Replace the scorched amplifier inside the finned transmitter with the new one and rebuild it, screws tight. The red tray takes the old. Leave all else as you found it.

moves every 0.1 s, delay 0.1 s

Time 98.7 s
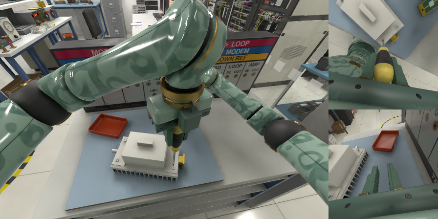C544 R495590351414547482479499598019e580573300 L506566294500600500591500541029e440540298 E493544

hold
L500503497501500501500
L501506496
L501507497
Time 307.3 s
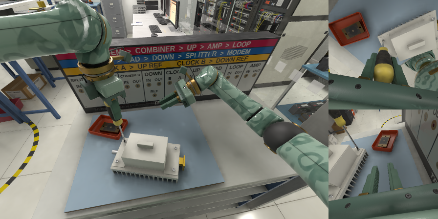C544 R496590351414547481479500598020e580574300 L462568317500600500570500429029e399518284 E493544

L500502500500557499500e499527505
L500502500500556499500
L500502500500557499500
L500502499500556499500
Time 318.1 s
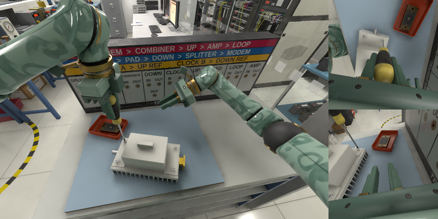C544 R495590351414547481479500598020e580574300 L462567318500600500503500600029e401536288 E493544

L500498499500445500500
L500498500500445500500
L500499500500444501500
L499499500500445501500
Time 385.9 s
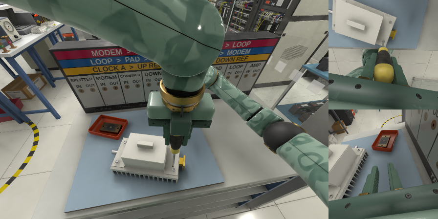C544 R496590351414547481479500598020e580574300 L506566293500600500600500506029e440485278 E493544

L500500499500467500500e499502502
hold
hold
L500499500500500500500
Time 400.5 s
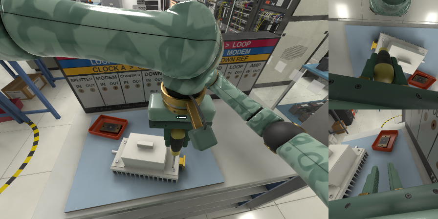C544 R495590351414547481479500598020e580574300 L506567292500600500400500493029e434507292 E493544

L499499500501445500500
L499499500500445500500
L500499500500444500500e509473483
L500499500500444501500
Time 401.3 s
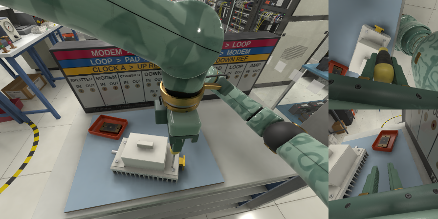C544 R495590351414547481479500598020e580574300 L506567293500600500518500402029e440486279 E493544

L500499500500445501500e501499499
L500499500500445501500e500501501
L500499500501445500500e499501501
L500499500501444500500e499500500
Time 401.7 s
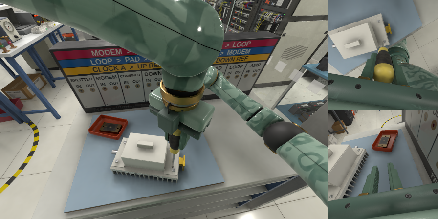C544 R495590351414547481479500598020e580574300 L506567293499600500585500447029e440486278 E493544

L500499499500445500500e500499499
L500499499500445500500e500500500
L500499500500448500500e499501501
L499500500500467500500e499502502
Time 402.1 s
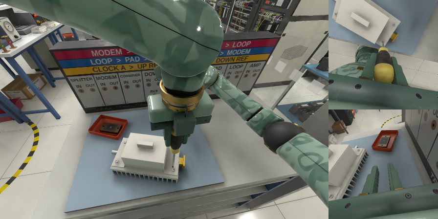C544 R495590351414547481479500598020e580574300 L506566293500600500597500526029e440485278 E493544

hold
L500499499
L500499499500500500500
L500499499
L501500497
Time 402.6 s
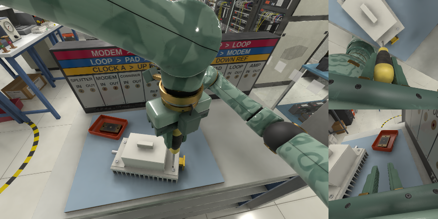C544 R495590351414547481479500598020e580574300 L506567293500600500589500545029e440486279 E493544

L503501495
L502503495
L501504498
L500504499500502500500
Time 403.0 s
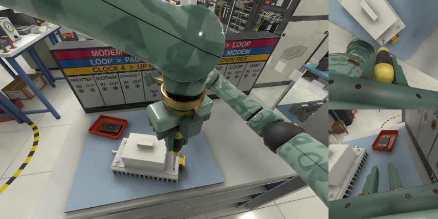C544 R495590351414547481479500598020e580574300 L506568292500600500590500545029e440486279 E493544

L500503499500504500500
L500502499500509500500
L500502499500517500500
L500502499500533500500
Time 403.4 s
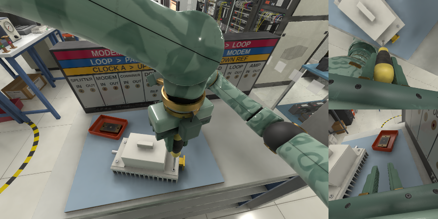C544 R495590351414547481479500598020e580574300 L506569292500600500594500535029e440487280 E493544

L500502500500547500500
L499502500499554500500
L499502500499556500500
L499502499499556500500
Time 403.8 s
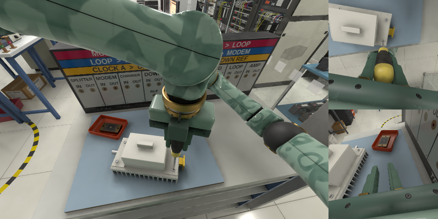C544 R495590351414547481479500598020e580574300 L506569292500600500595500468029e437495286 E493544

L499502499499556500500
L499502499499556500500
L499502499499556500500
L499501499500556500500e498532511
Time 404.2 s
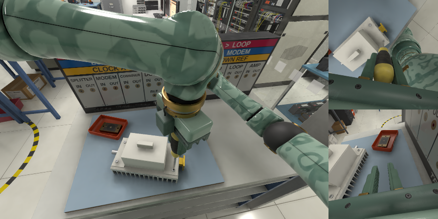C544 R495590351414547481479500598020e580574300 L506569292500600500540500408029e434507292 E493544

L499501500500556500500
L499501500499556500500
L499501500500555500500
L499501499500555500500e504530506
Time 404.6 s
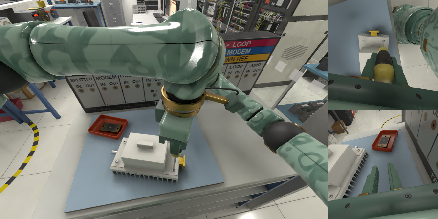C544 R495590350414547481479500598020e580574300 L506568292500600500459500409029e434519295 E493544

L499501499500555500500
L500501499500555500500
L500501499499555500500
L499501499499556500500e504517501
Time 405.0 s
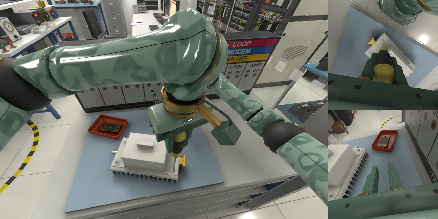C544 R495590350414547481479500598020e580574300 L506568292500600501405500468029e436530297 E493544

L499501499499556500500e501508500
L499501499500555500500e500503500
L499501499500554500500e500501500
L499501500499554501500e500500500
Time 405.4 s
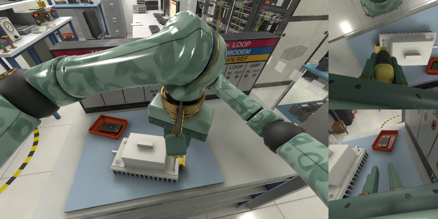C544 R495590351414547481479500598020e580574300 L506569292501600501413500549029e437535298 E493544

L499501500500555501500e501500500
L499501499500555501500e501500500
L499501499500555501500e500497500
L499501500500555501500e500496500
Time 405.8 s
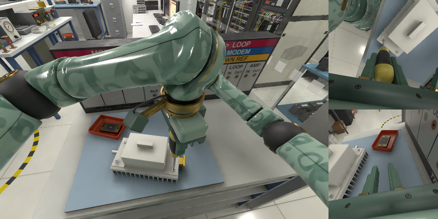C544 R495590351414547481479500598020e580574300 L506569292501600500476500597029e437536298 E493544

L499501500500555501500e502503500
L499501500500555501500
L499501500501555501500
L499501500501555500500
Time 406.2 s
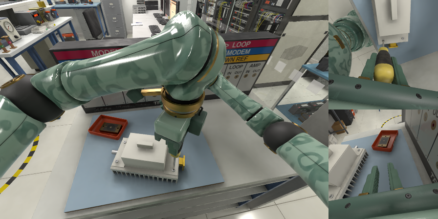C544 R495590351414547481479500598020e580574300 L506569292500600500556500583029e438538298 E493544

L499501500500551500500
L500501500500532500500
L500501499
hold
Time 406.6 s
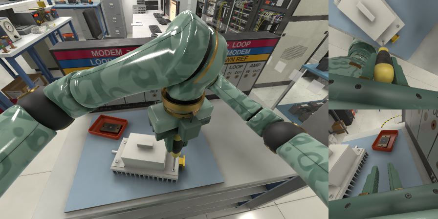C544 R495590351414547481479500598020e580574300 L506569292500600500593500537029e440544298 E493544

hold
L500497499500495500500
L500493499500487500500
L499493499500471500500
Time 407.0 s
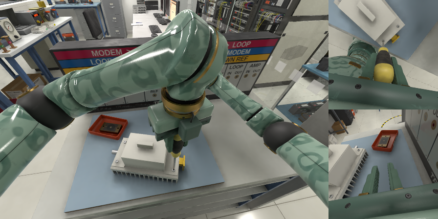C544 R495590351414547481479500598020e580574300 L506568292500600500591500541029e440544297 E493544

L500496499500456500500e495484501
L500498499500449500500e495483500
L500499499500448500500
L501499499500448500500
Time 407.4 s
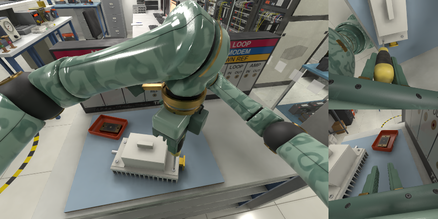C544 R496590351414547481479500598020e580574300 L506567292500600500547500588029e438537298 E493544

L501500498500448500500
L501499499501448500500
L500499499501449500500
L500499498500448500500e498475495
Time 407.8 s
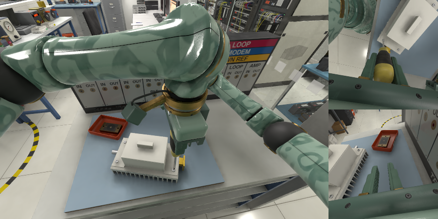C544 R495590351414547481479500598020e580574300 L507567291500600501471499596029e436526297 E493544

L500499498500447500500
L501499498500448500500
L501499498500448500500
L501499498500448500500
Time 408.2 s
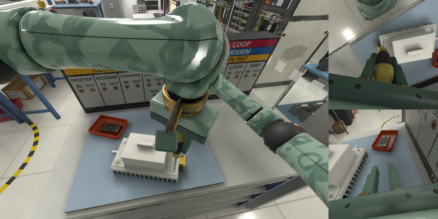C544 R495590351414547481479500598020e580574300 L507567291500600500412500547029e435514294 E493544

L500499498500448500500
L500499498500449501500
L501499499500452501500
L501499499500470500500
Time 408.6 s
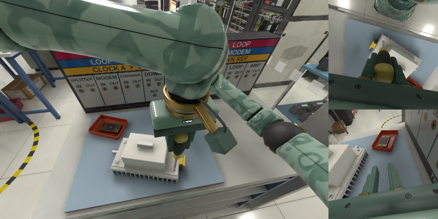C544 R496590351414547481479500598020e580574300 L507567290500600500402500481029e436503290 E493544

L500499499500489500500
L499499500
hold
hold
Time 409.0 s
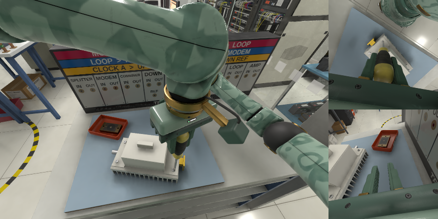C544 R495590351414547481479500598020e580574300 L507567290500600500411500454029e436499288 E493544

L499501501
L498502504
L498503503
L499504501500501499500
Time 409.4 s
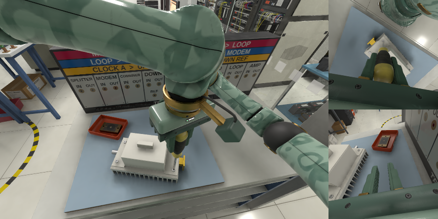C544 R495590351414547481479500598020e580574300 L507568292500600500411500455029e436500288 E493544

L500504499500502499500
L500503499500504500500
L501502499501510500500
L500502499500517500500
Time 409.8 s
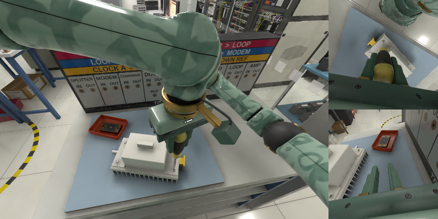C544 R496590351414547481479500598020e580574300 L507569292500600500410500457029e435501289 E493544

L500502500500532500500
L500502500500546500500
L500502500500553499500
L500502500500555499500
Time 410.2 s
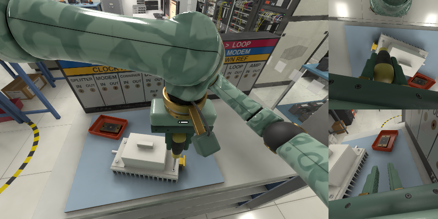C544 R495590351414547481479500598020e580574300 L507569292499600500400499501029e435507292 E493544

L500502500500556499500
L500502499500553499500
L500502499500534499500
L500502500500515499500
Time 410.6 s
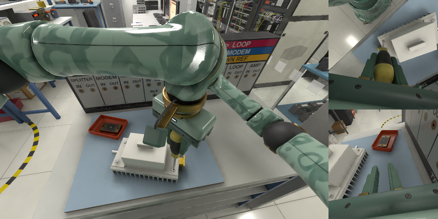C544 R495590351414547481479500598020e580574300 L506569292499600500429499570029e435518295 E493544

hold
hold
L501502499501498499500
L501500499501494499500
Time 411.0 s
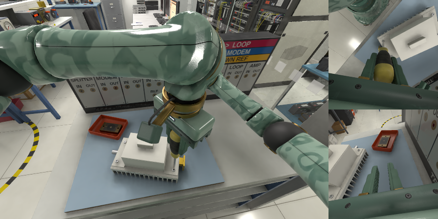C544 R496590351414547481479500598020e580574300 L506569292500600500436500577029e435520296 E493544

L501494499500495499500
L501486500500494499500
L500475500500477500500
L499468499500457501500
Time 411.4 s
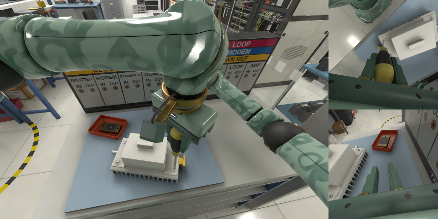C544 R495590351414547481479500598020e580574299 L507565292500600500427500568029e434517295 E493544

L499466499500448501500
L497468500500446500500
L493473501501446500500
L487477502500446500500
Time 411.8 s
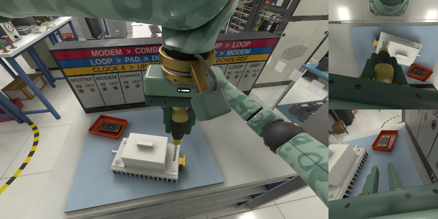C544 R495590351414547481479500598020e580574300 L505551292500600500400500498029e433498287 E493544

L480484502500446501500e487467472
L473490503500446501500e482473474
L470495504500446500500e477484480
L469497504500446500500e475493487
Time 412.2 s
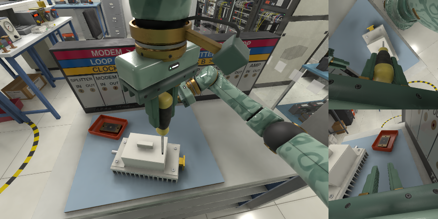C544 R495590351414547481479500598020e580574300 L496545293500600500433501425029e428484276 E493544

L469499504500447501500e476497489
L469499504500447501500e475500490
L469499504500446501500e474503491
L468499504499446501500e476501489
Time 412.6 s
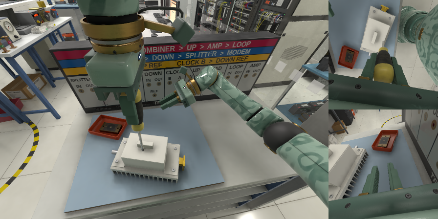C544 R495590351414547481479500598020e580574300 L483545295500600501508501400029e416482270 E493544

L469500504499446500500e477501488
L470501504500446500500e478502488
L471501504500446501500e479504489
L472502504500446501500e480506491
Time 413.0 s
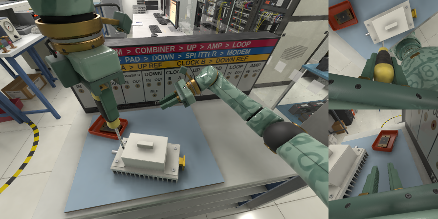C544 R496590351414547481479500598020e580574300 L469545297501600500578500438029e406483265 E493544

L479507503500446501500e485506494
L487513501500447501500e492502496
L492516500500446501500e494503499
L494517500500446500500e494505501
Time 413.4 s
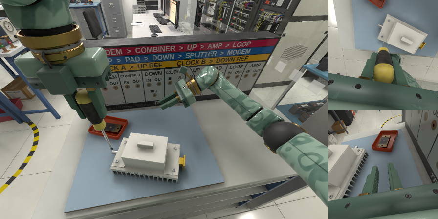C544 R496590351414547481479500598020e581574300 L461550299500600500599500514029e399485262 E493544

L495518499500446500500e496506503
L497519499500446500500e501499500
L499518499500446500500e508491496
L499517499500445501500e513486494
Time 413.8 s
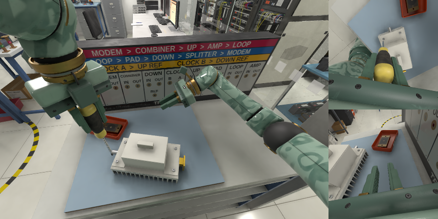C544 R496590351414547481479500598020e581574300 L459557299500600500566500575029e398486263 E493544

L499516499500446501500e517483493
L499514498501450500500e531471485
L499508499501468500500e528475486
Le513489493
